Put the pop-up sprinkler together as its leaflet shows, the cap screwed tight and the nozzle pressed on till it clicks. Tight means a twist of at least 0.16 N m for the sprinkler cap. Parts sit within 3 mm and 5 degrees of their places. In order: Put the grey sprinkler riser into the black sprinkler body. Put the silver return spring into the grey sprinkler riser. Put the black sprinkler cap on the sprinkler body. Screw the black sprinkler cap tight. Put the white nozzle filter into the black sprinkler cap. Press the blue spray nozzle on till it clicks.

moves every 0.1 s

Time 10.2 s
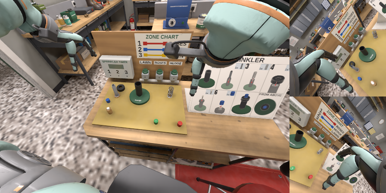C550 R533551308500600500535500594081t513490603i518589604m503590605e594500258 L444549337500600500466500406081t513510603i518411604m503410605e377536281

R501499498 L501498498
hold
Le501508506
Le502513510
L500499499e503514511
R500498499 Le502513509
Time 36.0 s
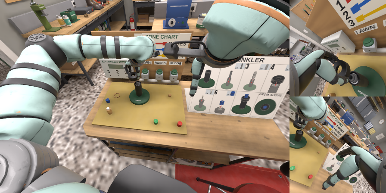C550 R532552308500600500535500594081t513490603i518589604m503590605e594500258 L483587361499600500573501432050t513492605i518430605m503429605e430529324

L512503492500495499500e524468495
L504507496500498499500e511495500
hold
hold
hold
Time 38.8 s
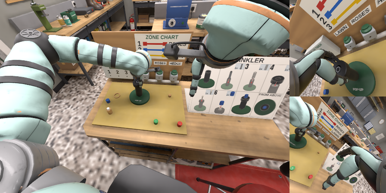C550 R533552308500600500534500594081t513490603i518589604m503590605e594500258 L487597359500600500528500404050t512492605i518430605m503429605e425531323

L501499497500548500500
L501500497500549500500
L501500497500550499500e466506484
L501499497500550499500
L501499497500549499500
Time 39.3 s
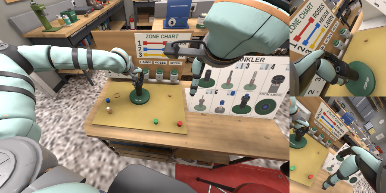C550 R533551308500600500534500594081t513490603i518589604m503590605e594500257 L487597358499600500439499421050t512492605i518430605m503429605e406535315

L500499498499549499500
L500499498499549499500i499510499m502506499
L500499498500549499500
L500499498500549499500
L500499498499549499500
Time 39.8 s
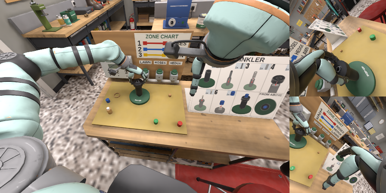C550 R533551308500600500534500594081t513490603i518589604m503590605e594499257 L486597358499600501400499502050t513492605i518430605m504429605e405541315

L500499498499549499500
L501499498499546499500
L501499498500529500500
L501498498500510500500
L501498497
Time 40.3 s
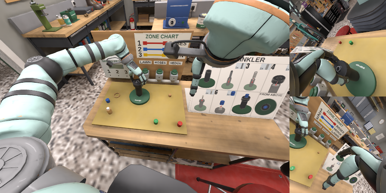C550 R532551307500600500535500594081t513490603i518589604m503590605e594499257 L486597358501600500415500553050t514493605i518431605m504430605e416548321

Lt499485498i499509499
Lt499488499i499506500m501503500
L502498498500499501500t500496500i500502500m500501500
L502498499500497501500t501500500i500499500m500499500
L502498499499492500500t501501500i500498500m500499500
L502498499500485500500t500501500i500498500m500498500e492495496
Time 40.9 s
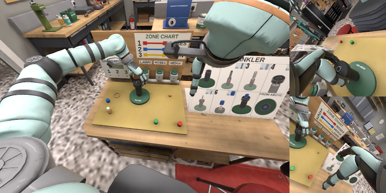C550 R532551307500600500534500594081t513490603i518589604m503590605e594499257 L486597358500600500412500548054t513495604i518430605m504429605e416548321

L501498498500470500500t500501500i500497500m500497500
L501498498500455500500
L501499499500449500500
L501498499501448500500i500499500m500499500
L501498499501449500500t500499500i500499500
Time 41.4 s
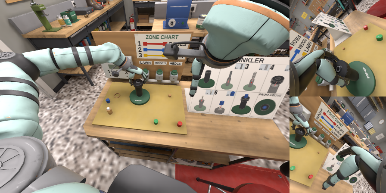C550 R533552308500600500534500594081t513490603i518589604m503590605e594500258 L486598359499600499402499480057t513497604i518427605m504426605e405539315

L502498499500451500500i500499500
L501498500500451500500
L501497501501449500500t499500500e516493509
L500497501502447500500
L500497501502447501500
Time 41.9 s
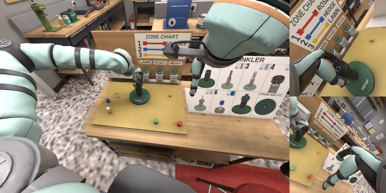C550 R532551308500600500535500594081t513490603i518589604m503590605e594500257 L486597359500600498470498405058t513496604i518426605m504426605e410533317

L501497500502447501500e542488517
L500498500501447502500
L500497500501447502500
L500497499501448502500
L500497499501465502500
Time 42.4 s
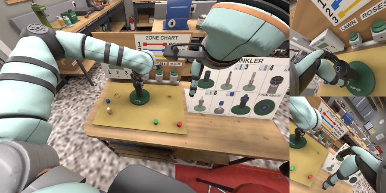C550 R533552308500600500535500594081t513490603i518589604m503590605e594500258 L486598360501600499564499423058t513496604i518426605m504426605e433527324

L500497499501486502500
hold
hold
hold
hold
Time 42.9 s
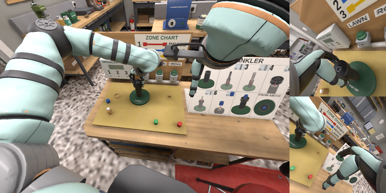C550 R533552308500600500535500594081t513490603i518589604m503590605e594500258 L486598360500600500573500432058t513496604i518426605m504426605e437526324

L501498499500501500500t500495500i500505500m500504500
L500498499500503500500t500494500m500505500
L500499499500503500500i500505500
L500499499500504500500t500499500i500501500m499500500
L500498499500510500500t500495500i500503500m500501500
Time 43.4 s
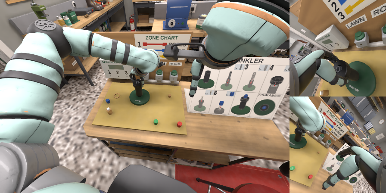C550 R533552308500600500535500594081t513490603i518589604m503590605e594500258 L486598360500600500570500428052t513494604i518429605m504429605e436526324

L500498499500518500500t500491500i500506500m500503500
L500499498500532499500t500487499i500507499m500504499
L501499498500545499500
L500499498500550500500t500488499i500508499m500504499
L500499498500551500500
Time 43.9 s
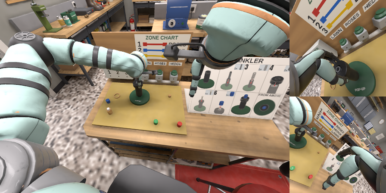C550 R533552308500600500534500594081t513490603i518589604m503590605e594500258 L487598359499600500511500401050t513492604i518430605m503429605e419532321

L501499498500552499500e462509484
L501499498500552499500
L500499498499551499500
L500499498499550499500
L500499498500550499500
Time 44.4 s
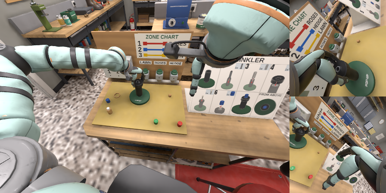C550 R533551308500600500534500594081t513490603i518589604m503590605e594500258 L487597358498600499424498435050t513492604i518430605m503429605e404535314

L501499499500549498500
L501499499499550498500
L501498499499551499500
L501498498500551499500
L501498498500550499500
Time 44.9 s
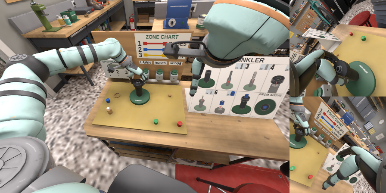C550 R533551308500600500534500594081t513490603i518589604m503590605e594500257 L486597358500600501403499525050t514493604i518431605m503430605e411545319

L501498498499535499500t498488499i499507500e528507513
L502498498499514500500
hold
L502498498500500500500
Lt498489500i500505500m501503500
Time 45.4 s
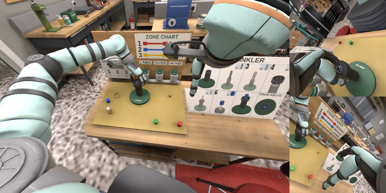C550 R533551308500600500535500594081t513490603i518589604m503590605e594500257 L486598358500600500415500553050t513493604i518431605m503430605e417547322

L502498498500499500500t499496500i500502500m500501500
L502498498500497500500t500501500i500499500m500499500
L502498498499493500500
L502498499499488500500t500501500i500498500m500498500
L502499499500473500500t500501500i500497500m500497500
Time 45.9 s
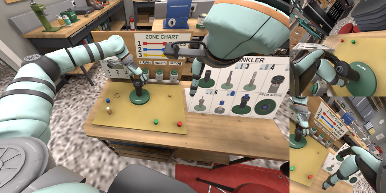C550 R533551308500600500535500594081t513490603i518589604m503590605e594500257 L486597358500600500410500544054t513496604i518430605m503429605e415546321

L501499498500457501500t501501500i500497500m500497500
L500498498500450501500t501501500
L501497499501448500500i500498500
L502498499501450499500t500499500
L502498499500452499500
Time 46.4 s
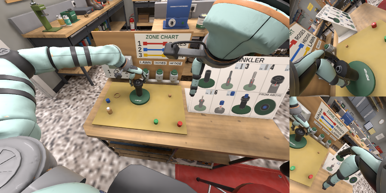C550 R533551308500600500535500594081t513490603i518589604m503590605e594500258 L487598359499600499410499457058t513497604i518426605m503426605e404537314

L501498499500451500500t499499500e507485502
L501498500501449500500
L501497501502448500500
L500497501502447501500
L500498500501447501500
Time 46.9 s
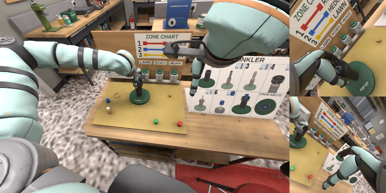C550 R532551308500600500535500594081t513490603i518589604m503590605e594500257 L486598359501600499484499401058t513496604i518426605m503426605e413532318

L500498500501447501500e547487516
L500498500501448502500
L500497500501448502500
L500496499501461502500
L500496498500483502500
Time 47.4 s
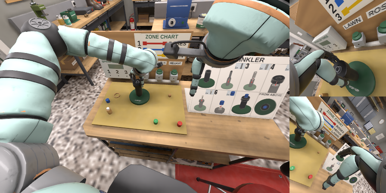C550 R532551308500600500535500594081t513490603i518589604m503590605e593499257 L486597359501600500569499427058t513496604i518426605m503426605e435525323

L499498498500496501500
L499498499
hold
hold
L500499499500501500500t500496500i500503500m500503500
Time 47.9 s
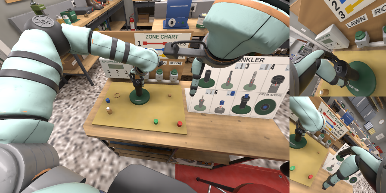C550 R532551307500600500534500594081t513490603i518589604m503590605e594499257 L486597359500600500571500430058t513496604i518426605m503426605e437524323

L500499499500502500500t500494500i500505500m500505500
L500498499500503500500i500505500
L500498499500505500500t500499500i500505500m500500501
L500498499500510500500t500496500i500502500m500501500
L500499498500517500500t500491500i500503500m500502500
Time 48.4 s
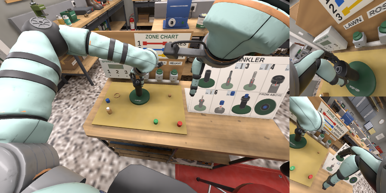C550 R532551307500600500534500594081t513490603i518589604m503590605e594499257 L486597359500600500564500423052t513494604i518430605m503429606e434525323

L501499498500531500500t500487499i500506499m500504499
L501499498500545499500
L500499498500550499500t500488499i500508499m500505499
L500499498500551499500e459512486
L501499498500552499500i500507500
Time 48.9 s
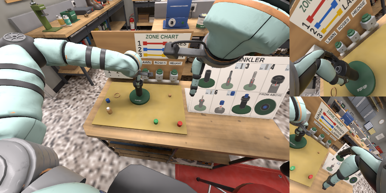C550 R532551307500600500534500594081t513490603i518589604m503590605e594500257 L487598359499600499490499401050t513492604i518430605m503429605e415531319

L501499498500551499500
L500499498500549499500
L500499498500548499500
L501499499500547499500
L501498499500546499500e501519504
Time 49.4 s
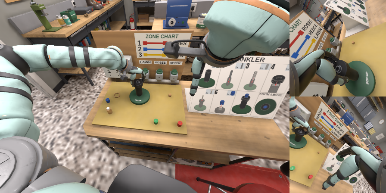C550 R532551308500600500534500594081t513490603i518589604m503590605e594499257 L486598358499600500414499449050t513492604i518430605m503430605e404535314

L501498498499547499500
L501499498499550499500
L501499498499552499500
L501498498499552499500t498488499
L501498498500538499500
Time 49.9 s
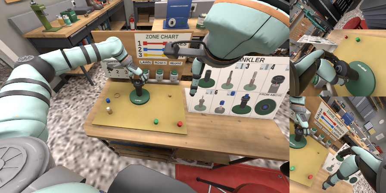C550 R533551308500600500535500594081t513490603i518589604m503590605e594500257 L486598358500600500408500540050t514492604i518431605m503430605e414547320

L502498498500517499500
hold
hold
Lm501503500
L502498498500498501500t499494500i500503500m500501500
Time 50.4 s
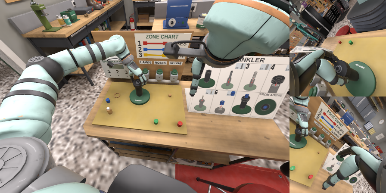C550 R533551307500600500534500594081t513490603i518589604m503590605e594499257 L486598358500600500415500553050t513493604i518431605m503430605e417548322

L502498498500496501500t501500500i500499500m499500500
L502498498499492500500t500501500m500499500
L502498499499486499500t500501500i500498500m500498500
L502498499500471500500t500501500i500497500m500497500e482491491
L501499498500456501500t501502500i500497500m500497500
